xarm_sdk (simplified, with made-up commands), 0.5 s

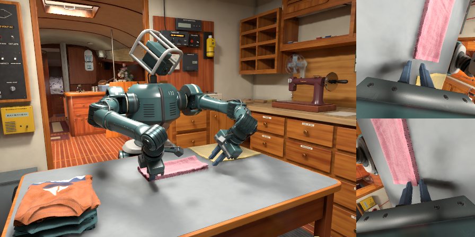R 494 -183 832, -61 12 -78, 79 1 -62, 18. L 492 82 840, -56 -30 -78, -80 -4 59, 21. Base. Camera 1293 -437 1165, -90 41 -16, 42 91 -2
right.set_servo_cartesian([494.2, -182.5, 832.1, -141.8, -5.8, 86.2])
right.set_gripper_position(142)
left.set_servo_cartesian([491.6, 82.0, 840.1, 142.6, -12.5, -77.6])
left.set_gripper_position(166)
base.move(0.0, 0.0, 0.0)

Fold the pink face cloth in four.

right.set_servo_cartesian([494.5, -190.8, 861.2, -150.9, -5.1, 99.3])
right.set_gripper_position(173)
left.set_servo_cartesian([481.8, 114.3, 882.4, 153.5, -13.3, -80.7])
left.set_gripper_position(197)
base.move(-0.1, -0.1, 0.0)
